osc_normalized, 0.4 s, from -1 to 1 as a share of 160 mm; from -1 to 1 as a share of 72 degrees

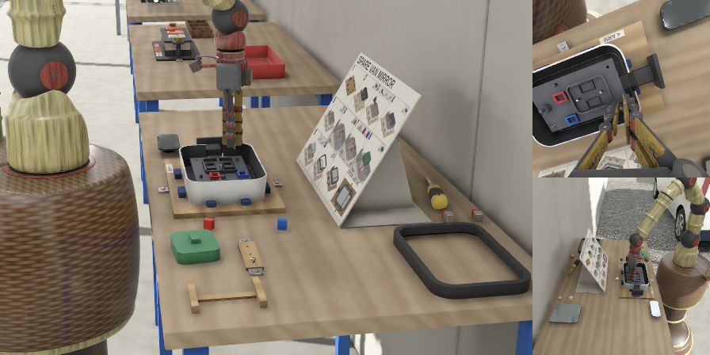R 467 26 87, 0 0 -100, 64 77 0, 8. Base. Camera -467 -1617 658, 50 80 -33, 85 -53 1

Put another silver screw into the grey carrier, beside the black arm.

[0.002, -0.012, -0.003, 0.000, 0.000, 0.000, 0.92, 0.000, 0.000, 0.000]
